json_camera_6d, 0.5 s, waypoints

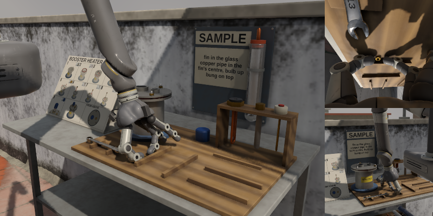R -49 146 877, 28 96 11, 63 -26 73, 21, tips 0 -23 158, 30 124 157, 0 21 160, -30 125 157. Base. Camera 385, 0 -97 -26
{"arm": {"position": [-0.049, 0.146, 0.877], "rotation": [-0.728, 0.137, 0.672, 0.628, -0.263, 0.733], "gripper": 0.021, "thumb": [0.000, -0.023, 0.158], "index": [0.030, 0.124, 0.157], "middle": [0.000, 0.021, 0.160], "ring": [-0.030, 0.125, 0.157]}, "base": [0.000, 0.000, 0.000]}

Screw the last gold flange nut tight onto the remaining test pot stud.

{"arm": {"position": [-0.049, 0.146, 0.877], "rotation": [-0.728, 0.137, 0.672, 0.627, -0.263, 0.733], "gripper": 0.006, "thumb": [0.000, -0.016, 0.158], "index": [0.030, 0.124, 0.157], "middle": [0.000, 0.012, 0.160], "ring": [-0.030, 0.124, 0.157]}, "base": [0.000, 0.000, 0.000]}
